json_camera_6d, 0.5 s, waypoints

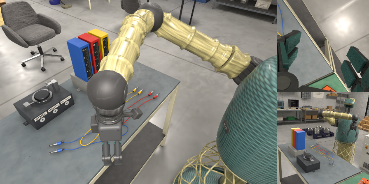R -76 164 548, -4 73 68, 9 68 -72, 87. Camera 804, 4 -73 -68
{"arm": {"position": [-0.076, 0.164, 0.548], "rotation": [0.995, -0.032, 0.099, 0.094, 0.684, -0.723], "gripper": 0.087}}

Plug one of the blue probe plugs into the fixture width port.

{"arm": {"position": [-0.178, 0.157, 0.637], "rotation": [0.979, -0.084, 0.183, 0.191, 0.678, -0.709], "gripper": 0.079}}
